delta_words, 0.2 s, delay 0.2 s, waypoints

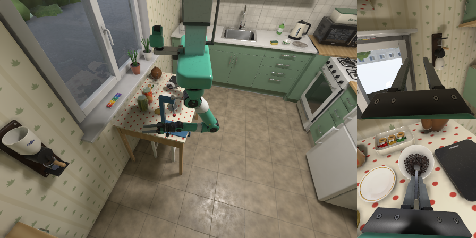R -43 1118 1481, -67 64 37, 60 18 78, 8. L -242 888 695, -99 10 -2, 2 0 -100, 38. Base. Camera 1174, 0 75 67, 100 0 0

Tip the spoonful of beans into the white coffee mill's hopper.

R left 4 down 7 away 2 tipaway 12 ccw 2 tipleft 4 close 8 L right 0 tipaway 0 B500500500
